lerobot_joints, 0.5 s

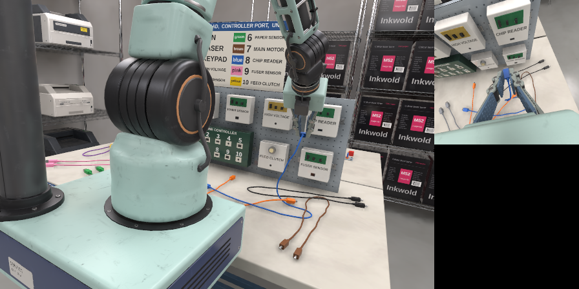R joints 1 11 -16 130 102 19 -117, 562 -76 231, 70 8 -71, 11 -99 -1, 15. Torso joints 416. Base. Camera -254 -241 369, 85 46 -24, 49 -87 7
{"j1.pos": 1.4, "j2.pos": 11.3, "j3.pos": -16.2, "j4.pos": 129.9, "j5.pos": 101.6, "j6.pos": 19.4, "j7.pos": -116.8, "grip.pos": 11, "t1.pos": 416.2, "forward.pos": 0.0, "left.pos": 0.0, "turn_left.pos": 0.0}

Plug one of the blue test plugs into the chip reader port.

{"j1.pos": 0.9, "j2.pos": 18.3, "j3.pos": -14.7, "j4.pos": 119.6, "j5.pos": 99.2, "j6.pos": 14.1, "j7.pos": -106.7, "grip.pos": 0, "t1.pos": 416.2, "forward.pos": -0.2, "left.pos": 0.1, "turn_left.pos": 0.0}
